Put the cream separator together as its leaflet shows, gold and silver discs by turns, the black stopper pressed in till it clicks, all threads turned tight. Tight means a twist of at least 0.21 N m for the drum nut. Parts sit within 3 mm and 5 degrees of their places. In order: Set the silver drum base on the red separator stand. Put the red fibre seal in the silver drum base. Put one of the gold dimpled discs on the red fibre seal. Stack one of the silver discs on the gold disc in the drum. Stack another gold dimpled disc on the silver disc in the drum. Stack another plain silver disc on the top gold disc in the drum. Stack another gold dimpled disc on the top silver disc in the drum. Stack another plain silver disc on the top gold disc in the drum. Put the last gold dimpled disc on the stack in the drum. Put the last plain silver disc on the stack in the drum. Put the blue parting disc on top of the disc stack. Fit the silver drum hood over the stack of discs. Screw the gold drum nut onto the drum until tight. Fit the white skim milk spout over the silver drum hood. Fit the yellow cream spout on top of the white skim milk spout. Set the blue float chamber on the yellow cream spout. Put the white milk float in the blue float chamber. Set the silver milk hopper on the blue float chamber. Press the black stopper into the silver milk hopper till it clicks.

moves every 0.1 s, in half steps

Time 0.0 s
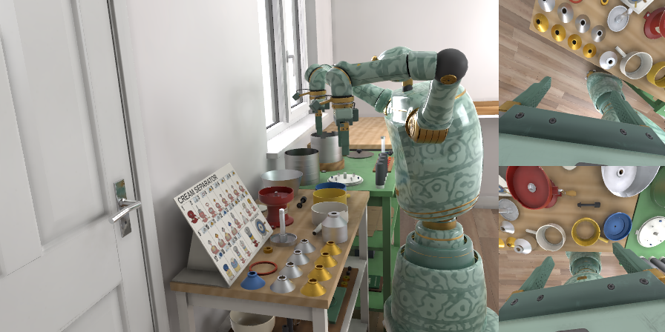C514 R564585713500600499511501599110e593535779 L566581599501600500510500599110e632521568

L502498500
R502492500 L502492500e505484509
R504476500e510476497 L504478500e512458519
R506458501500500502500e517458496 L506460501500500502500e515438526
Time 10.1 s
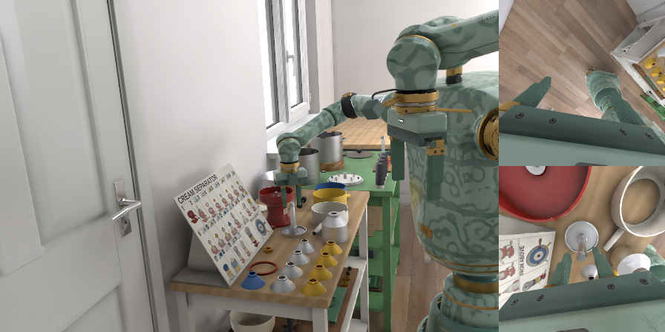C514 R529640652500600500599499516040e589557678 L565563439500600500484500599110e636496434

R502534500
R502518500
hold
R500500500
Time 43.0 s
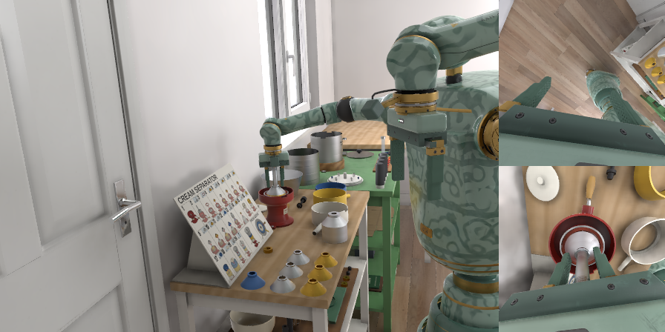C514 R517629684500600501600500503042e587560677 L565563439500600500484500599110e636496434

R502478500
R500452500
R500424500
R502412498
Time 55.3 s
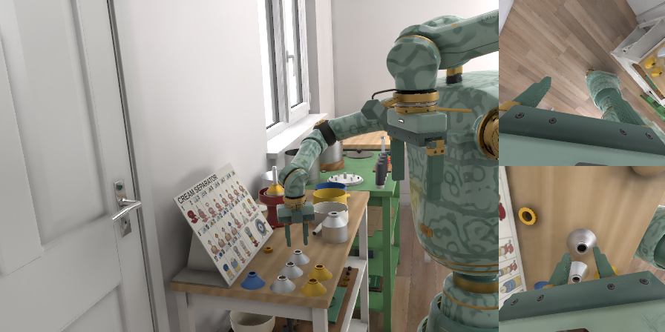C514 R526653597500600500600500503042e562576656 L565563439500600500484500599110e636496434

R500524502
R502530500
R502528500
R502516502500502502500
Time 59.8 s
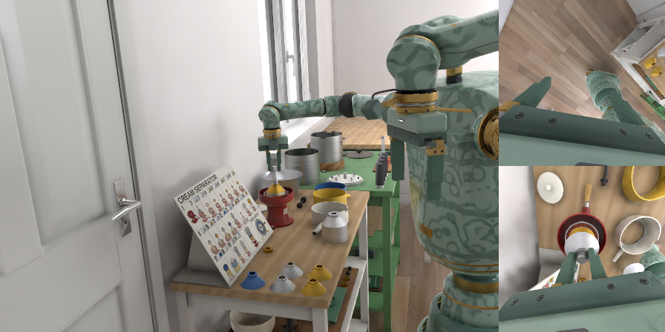C514 R517614685500600500600500502025e589556678 L565563439500600500484500599110e636496434

R502546500
R500544500
R500538500
R502530500
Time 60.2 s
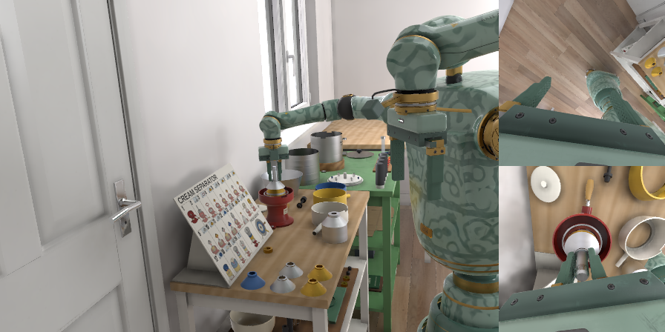C514 R517624685500600500600500502025e588558678 L565563439500600500484500599110e636496434

R502516500
hold
R500500500
hold
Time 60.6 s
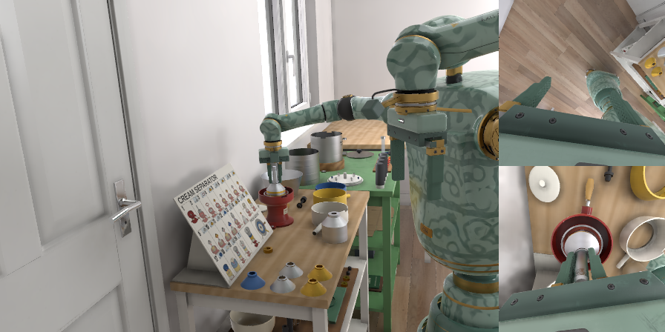C514 R517625685500600500600500502025e588558678 L565563439500600500484500599110e636496434

R502500500500500500517
hold
hold
hold
R500498500
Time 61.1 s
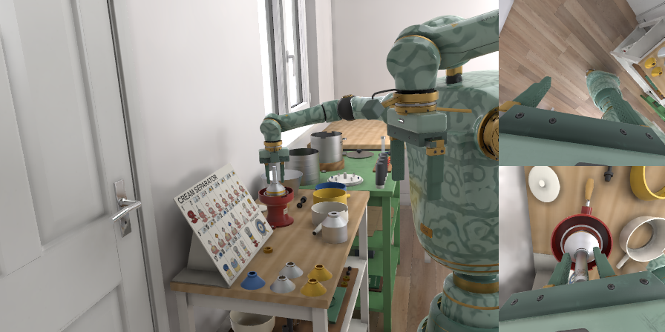C514 R517625685500600500600500502042e588558678 L565563439500600500484500599110e636496434

R500490500
R500476500
R500450500
R500422498
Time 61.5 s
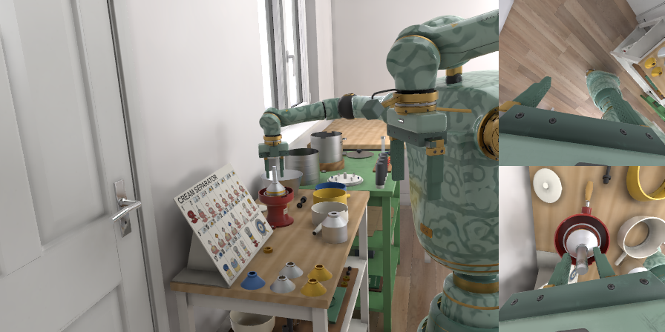C514 R517620685499600500600501502042e589557678 L565563439500600500484500599110e636496434

R503416494
R503430486
R507460469
R512492447
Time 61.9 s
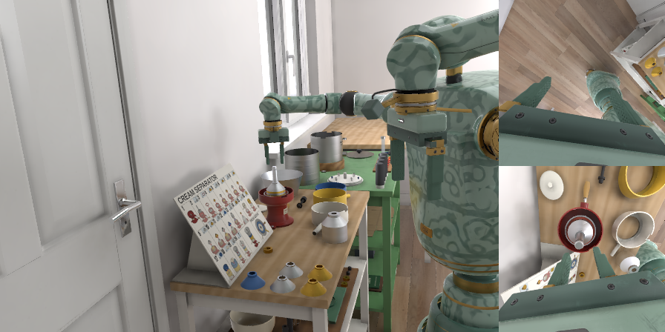C514 R518606681499600500600501502042e590555678 L565563439500600500484500599110e636496434

R516518425
R519532410
R522538400
R523538398
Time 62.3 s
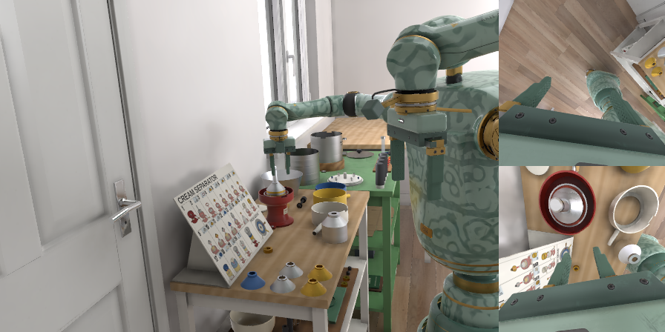C514 R522613661499600501600501502042e592556679 L565563439501600500484500599110e636496434

R521538398
R521540396e475504491
R521540398
R521536398
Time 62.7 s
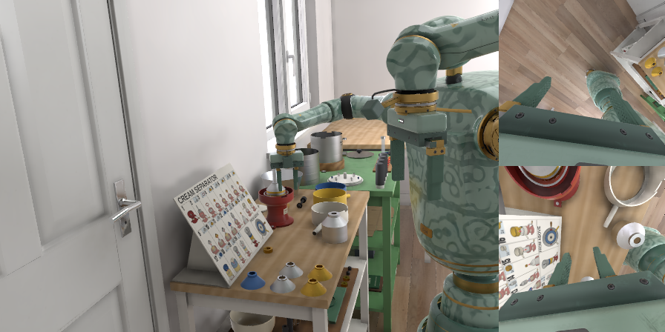C514 R526621639499600501600501502042e587557677 L565563439501600500484500599110e636496434

R522538400
R523538398
R521538398
R521538398
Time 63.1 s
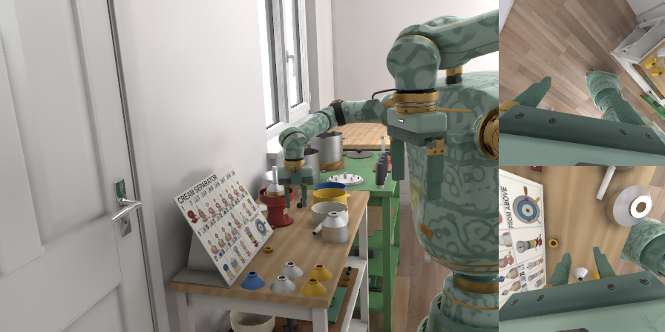C514 R530630617499600501600501502042e577561672 L565563439500600500484500599110e636496434

R520538400500498500500
R522538400
R522538400
R521538398498500500500
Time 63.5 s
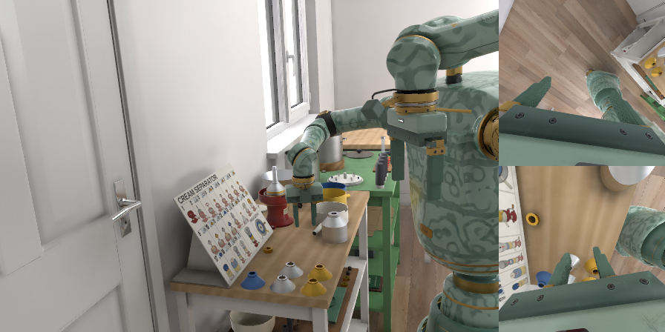C514 R534638595500600501600500503042e565569661 L565563439500600500484500599110e636496434

R520538400
R520538400
R520536406
R517532417
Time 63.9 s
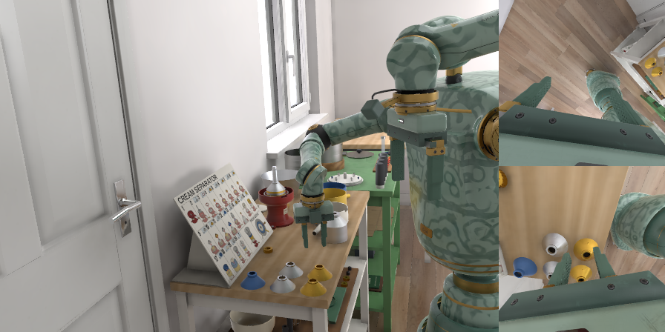C514 R538646574500600501600500503042e554578645 L565563439500600500484500599110e636496434

R512530443
R507530473
R503522492
R500510500
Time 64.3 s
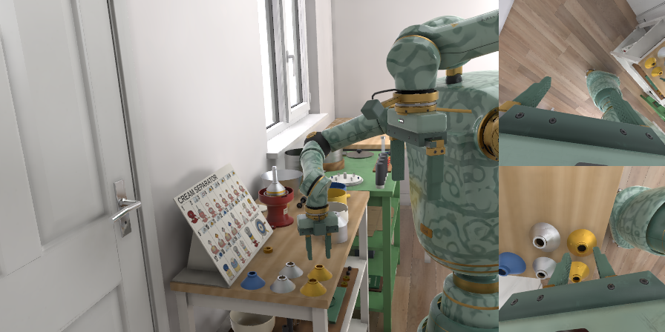C514 R539652568500600501600500503042e552582638 L565563439500600500484500599110e636496434

hold
hold
R500500500
R500512500
R502526500
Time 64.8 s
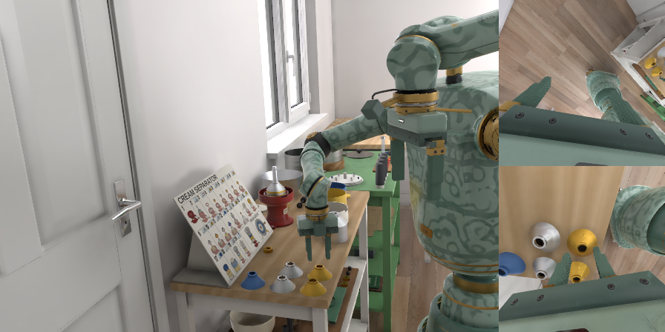C514 R539653568500600500600500503042e552583637 L565563439500600500484500599110e636496434

R502532500
R500530500
R500518500
R500506500
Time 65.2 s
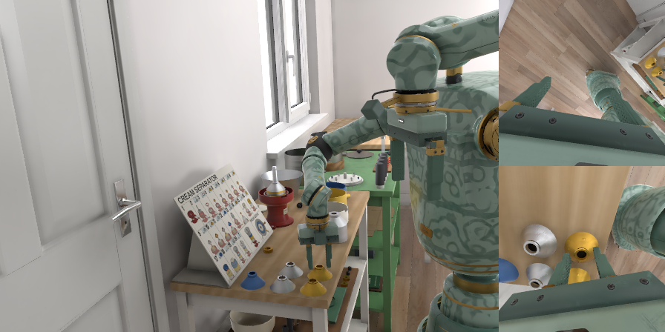C514 R539659568500600501600500503042e553586636 L565563439500600500484500599110e636496434

hold
R500498500500500500460
R500498500500500500460
R500498500500500500470
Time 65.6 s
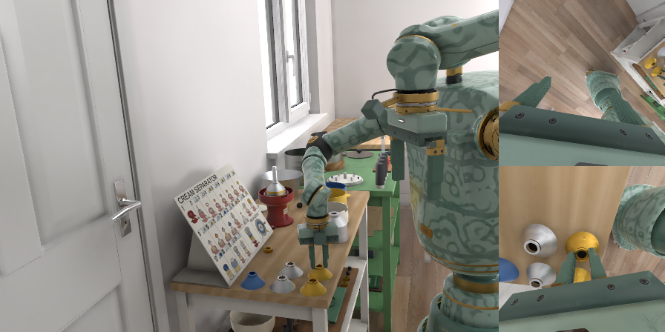C514 R539659568500600500600500503025e553586636 L565563439500600500484500599110e636496434

hold
hold
R502488502
R499476506
R496468524
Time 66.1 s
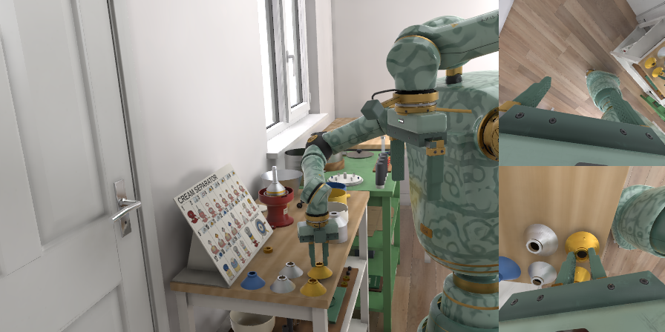C514 R539657569500600500600500503025e553585637 L565563439500600501484500599110e636496434

R493466546
R487458571
R483452587500500500500
R482448595
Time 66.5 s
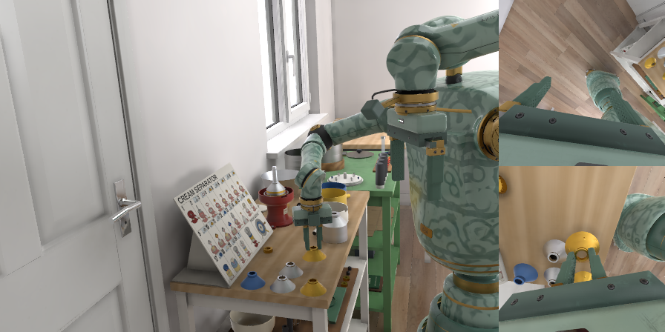C514 R536648582500600500600500503025e557577650 L565563439500600501484500599110e636496434

R482448597
R480448596
R482448597
R482448597
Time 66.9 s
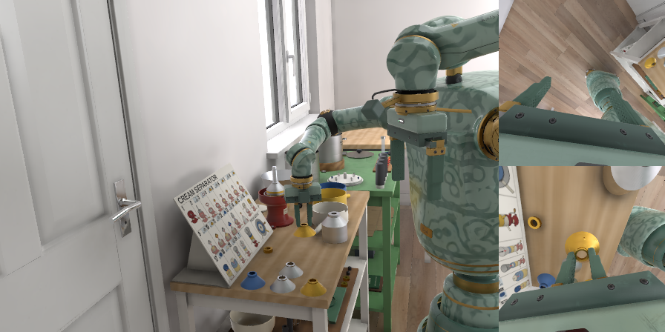C514 R533637603500600500600500503025e568567664 L565563439500600501484500599110e636496434

R480448594
R480448594
R482448597
R482448597
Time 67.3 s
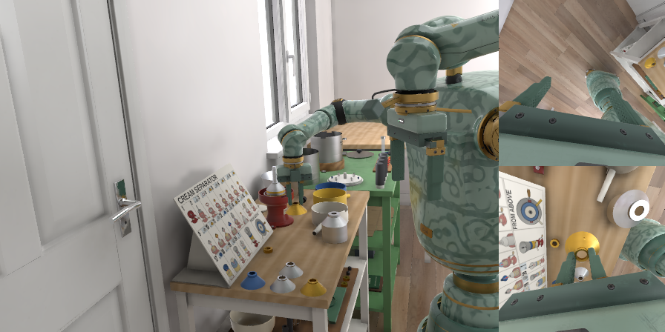C514 R529625624500600500600500503025e580560674 L565563439500600501484500599110e636496434

R480448596
R480448596
R480448594
R480446596
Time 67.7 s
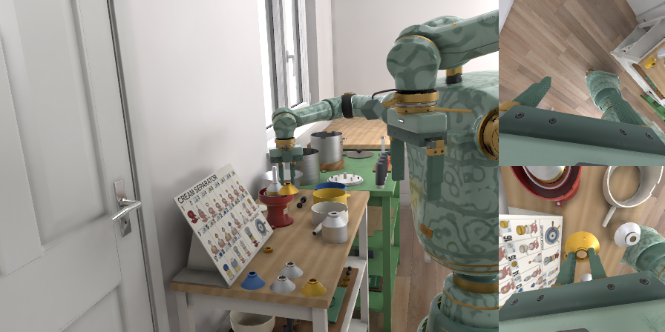C514 R525614644500600499600500503025e589556678 L565563439500600501484500599110e636496434

R480448596
R480450596
R480454598
R480462600
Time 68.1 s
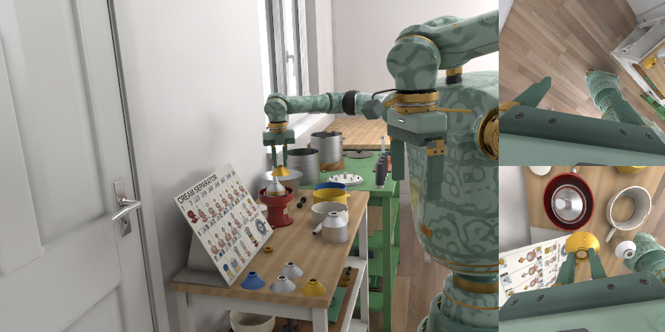C514 R521605663500600499600500503025e591554679 L565563439500600501484500599110e636496434

R480474600
R481494585
R485514563
R493528533
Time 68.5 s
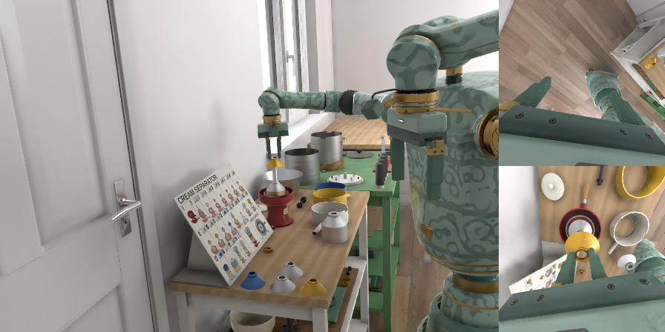C514 R517602683500600499600500503025e589554678 L565563439500600500484500599110e636496434

R497532512
R500520502
hold
hold
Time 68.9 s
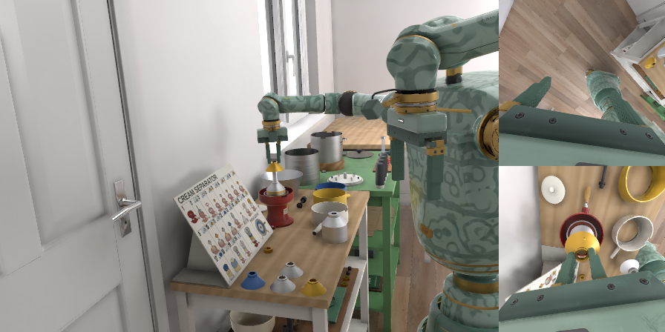C514 R517606685500600500600500503025e589555678 L565563439500600500484500599110e636496434

hold
R500508498500500504500
R498516498499500506500
R500524500
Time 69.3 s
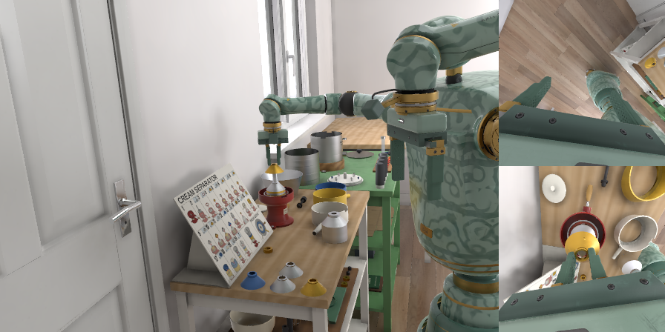C514 R517608684498600500600502503025e590555678 L565563439500600500484500599110e636496434

R502528500
R502536500
R500540500
R500542500
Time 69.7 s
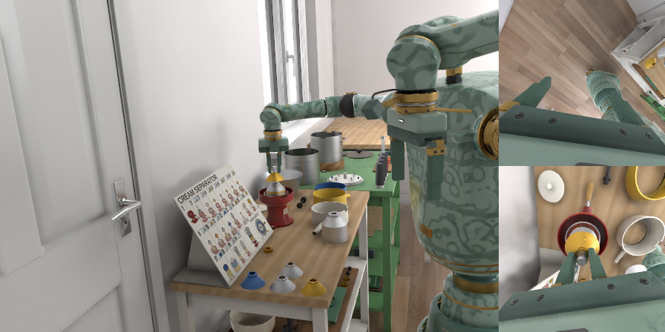C514 R517616685498600500600502503025e590556678 L565563439500600500484500599110e636496434

R500540498
R502536498
R502528500
R500514500
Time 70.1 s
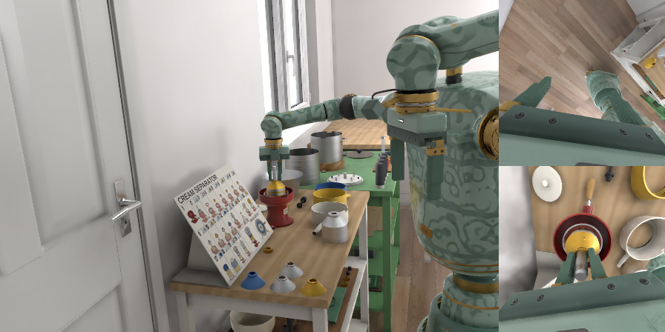C514 R517623685498600500600502503025e589558678 L565563439500600500484500599110e636496434

hold
R500500500
hold
R502500500500500500517
hold
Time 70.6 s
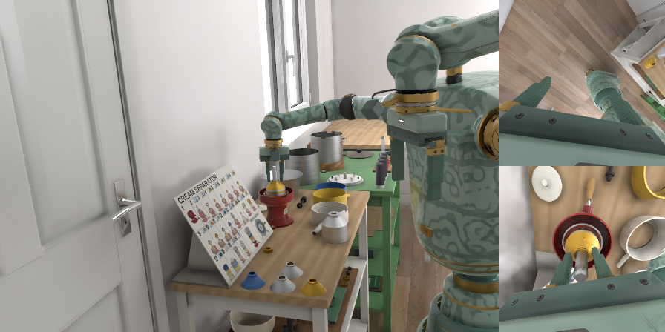C514 R517624684497600500600503503042e589558678 L565563439500600500484500599110e636496434

hold
hold
R500496500
R500484500
R500466500
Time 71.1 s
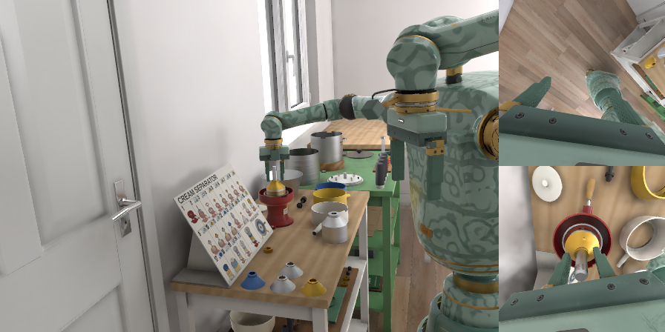C514 R517622685497600500600503503042e589558678 L565563439500600500484500599110e636496434

R500438500
R500418498
R501428494
R501452486
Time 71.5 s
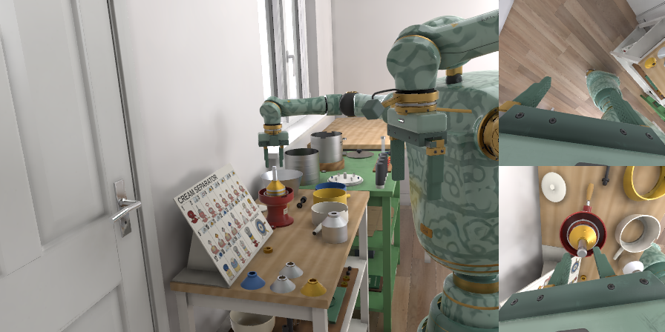C514 R517608684497600500600503503042e590555679 L565563439500600500484500599110e636496434

R502486466
R502512442
R504530418
R504536402e490498499
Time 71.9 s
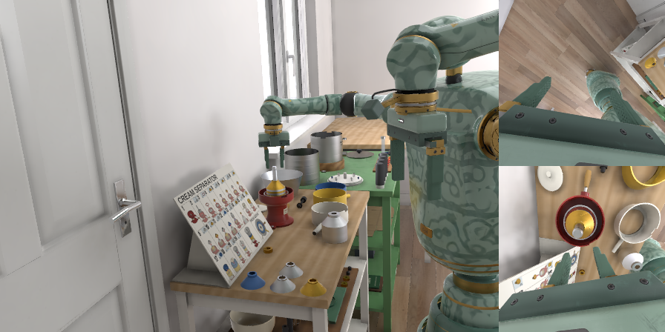C514 R517608675497600500600503503042e590555679 L565563439500600500484500599110e636496434

R505542394500500498500e483502492
R503540394
R505544394
R503542394
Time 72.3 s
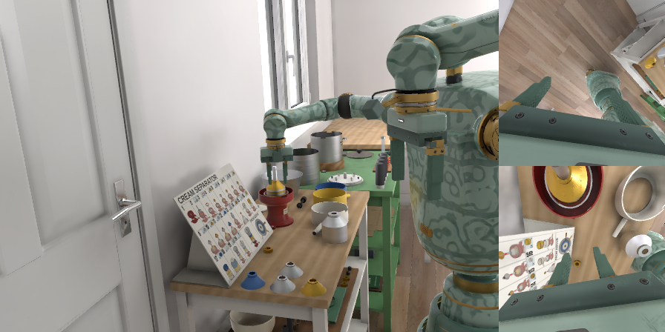C514 R517617653498600501600502503042e585557676 L565563439500600500484500599110e636496434

R503542396
R503542396
R505542394
R505542394
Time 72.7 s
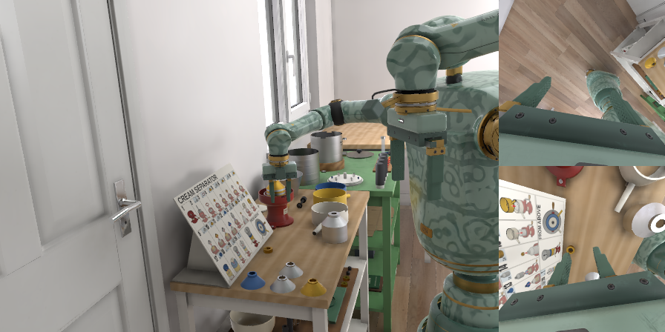C514 R518627630498600501600502503042e575562670 L565563439500600500484500599110e636496434

R505542396498500500500
R503542396
R503542394
R503542394
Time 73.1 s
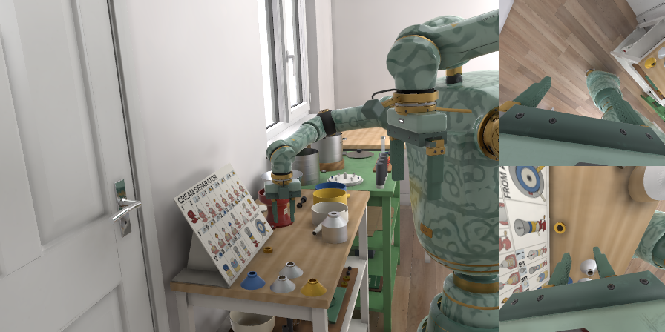C514 R518637604499600500600501503042e563569659 L565563439500600500484500599110e636496434

R505540396500500500500
R505540398
R504538406
R502536420498498500500
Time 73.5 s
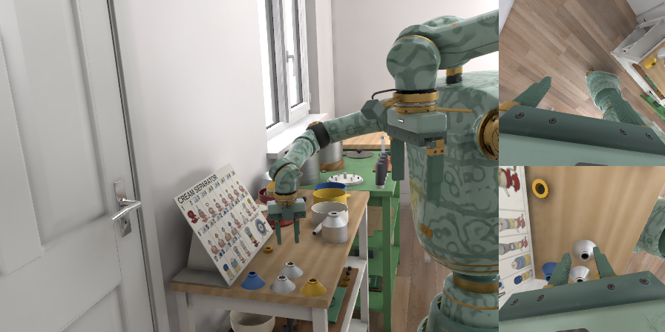C514 R519645585499600501600501502042e553576644 L565563439500600500484500599110e636496434

R501532450
R502530478
R500518496
hold
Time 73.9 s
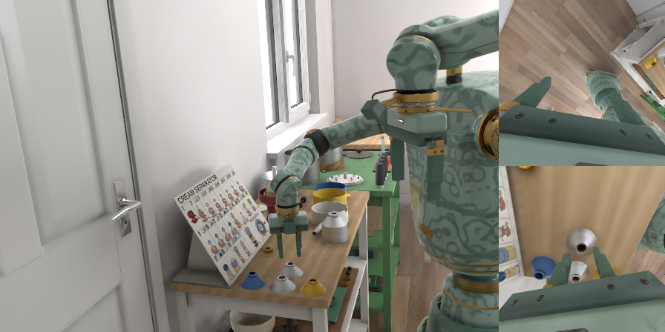C514 R519652576500600500600500503042e551580638 L565563439500600500484500599110e636496434

hold
hold
R502512500
R502526500
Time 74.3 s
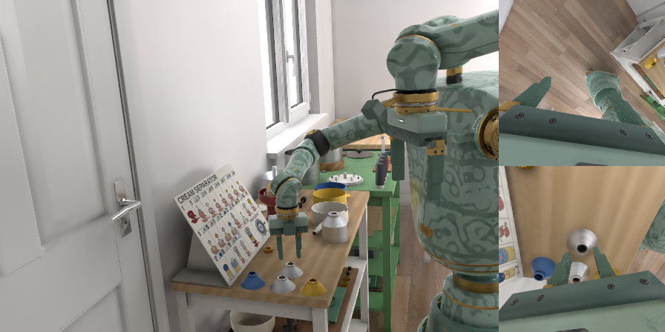C514 R519654576500600500600500503042e552581638 L565563439500600500484500599110e636496434

R502532502
R500528502500500500500
R502518500
hold
